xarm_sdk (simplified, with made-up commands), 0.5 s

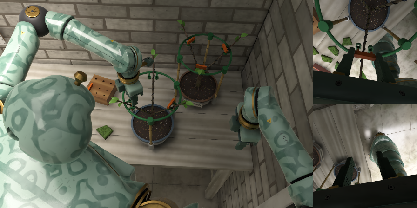R 390 -320 416, 0 0 -100, -88 -47 0, 46. L 378 68 352, -1 0 -100, -53 -85 0, 41. Base. Camera -48 -284 1218, 44 26 -86, 51 -86 0
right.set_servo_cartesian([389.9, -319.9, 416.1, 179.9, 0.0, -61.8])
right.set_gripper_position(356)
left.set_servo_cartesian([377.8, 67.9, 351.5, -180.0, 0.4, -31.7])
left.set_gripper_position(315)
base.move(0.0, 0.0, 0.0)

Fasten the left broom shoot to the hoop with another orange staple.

right.set_servo_cartesian([390.1, -319.9, 416.0, 179.9, 0.0, -61.8])
left.set_servo_cartesian([378.5, 68.4, 332.6, -180.0, 0.4, -31.7])
left.set_gripper_position(238)
